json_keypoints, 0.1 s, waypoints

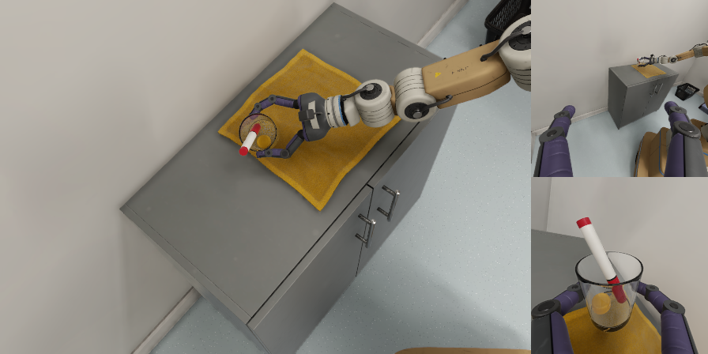R 534 -574 100, 96 0 -29, 15 -87 47, 62, tips 0 -52 146, 0 27 147. L 444 313 336, 32 -88 -37, -91 -39 14, 126, tips 0 75 146, 0 -74 147. Camera 409 -43 908, 12 -46 -88, -99 -4 -11
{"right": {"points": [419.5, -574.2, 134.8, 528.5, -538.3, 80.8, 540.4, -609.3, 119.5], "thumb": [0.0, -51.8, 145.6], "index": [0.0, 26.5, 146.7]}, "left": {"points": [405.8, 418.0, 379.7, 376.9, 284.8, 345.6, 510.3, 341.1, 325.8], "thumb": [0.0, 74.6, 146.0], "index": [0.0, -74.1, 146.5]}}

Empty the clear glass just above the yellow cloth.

{"right": {"points": [374.4, -622.8, 140.4, 481.1, -611.7, 77.0, 492.3, -659.4, 123.3], "thumb": [0.0, -25.6, 143.7], "index": [0.0, -9.5, 130.7]}, "left": {"points": [405.6, 418.0, 379.7, 376.9, 284.8, 345.5, 510.2, 341.2, 325.9]}}
